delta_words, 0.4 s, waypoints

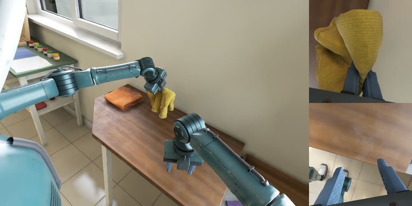R 141 482 343, 10 99 13, 99 -8 -12, 57. L 86 417 740, 41 74 53, 44 -67 60, 8. Base. Camera 614, 7 56 83, 99 -12 0

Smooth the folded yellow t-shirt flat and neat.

R left 1 tipaway 0 L down 20 away 5 tipaway 3 tipright 2 close 1 B501500500
